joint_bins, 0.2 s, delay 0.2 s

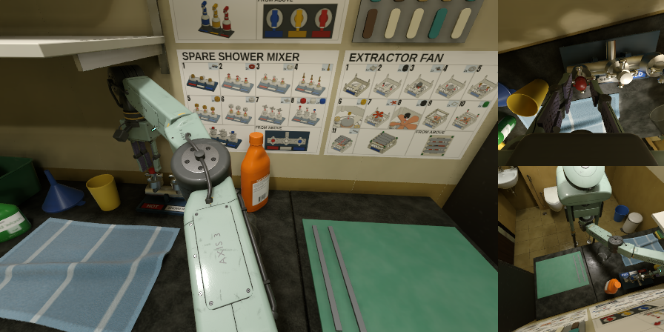R joints -20 110 -92 36 -76 106 -117, 748 416 142, -1 0 -100, -11 -99 0, 31. Torso joints 601. Base. Head 10 32. Camera 244 16 492, 83 15 -53, 18 -98 0

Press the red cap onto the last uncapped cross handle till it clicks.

148 135 126 172 145 118 153 66 128 128 128 128 128 128
